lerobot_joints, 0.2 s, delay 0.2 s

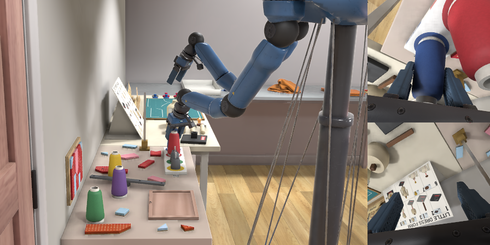R joints 10 32 106 3 -110 -4, 642 -300 324, 48 -4 -88, 7 100 0, 94. L joints -35 31 62 3 -67 -6, 591 -159 82, 33 -29 -90, 66 76 0, 50. Torso joints 732. Base. Camera -121 1815 646, 31 -92 -23, -95 -32 2
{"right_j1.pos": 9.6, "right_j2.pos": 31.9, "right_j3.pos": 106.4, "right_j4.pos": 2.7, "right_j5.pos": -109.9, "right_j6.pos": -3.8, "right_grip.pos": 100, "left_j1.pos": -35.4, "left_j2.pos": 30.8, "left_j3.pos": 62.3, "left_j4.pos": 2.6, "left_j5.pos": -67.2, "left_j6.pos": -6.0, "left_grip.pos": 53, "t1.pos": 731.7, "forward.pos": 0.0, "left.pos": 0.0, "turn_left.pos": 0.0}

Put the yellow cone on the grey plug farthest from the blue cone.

{"right_j1.pos": 9.6, "right_j2.pos": 31.9, "right_j3.pos": 106.5, "right_j4.pos": 2.7, "right_j5.pos": -109.9, "right_j6.pos": -3.8, "right_grip.pos": 100, "left_j1.pos": -35.4, "left_j2.pos": 30.8, "left_j3.pos": 62.2, "left_j4.pos": 2.6, "left_j5.pos": -67.1, "left_j6.pos": -6.1, "left_grip.pos": 77, "t1.pos": 731.6, "forward.pos": -0.1, "left.pos": 0.1, "turn_left.pos": 0.0}
